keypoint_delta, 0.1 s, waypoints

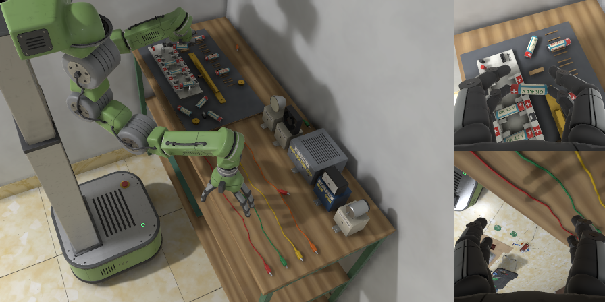R 71 1114 681, 6 99 -10, 92 -9 -38, 126, tips 18 -74 147, 18 74 147, -18 74 147, -18 -74 147. L -128 1105 1456, -6 80 60, 99 -1 11, 57, tips 18 37 147, 18 -37 147, -18 -39 147, -18 38 146. Base. Camera 1206, 5 78 62, 100 -6 0

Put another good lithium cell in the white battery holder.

R499500500502501500502500500 L481509481456501513459499465t500500500i500500500m500510498r500491499 B500500500
